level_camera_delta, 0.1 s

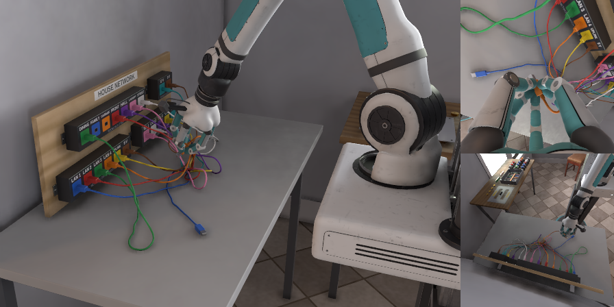R -100 532 1205, -35 91 22, 49 -2 87, 13, tips 0 -15 143, 11 -3 146, 12 9 144, -11 9 144, -11 -3 145. Base. Camera 707, 1 41 91, 100 -3 0

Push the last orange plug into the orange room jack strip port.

R471488511510518516510t500524482i455508453m463482467r534480468l543502458 B500500500
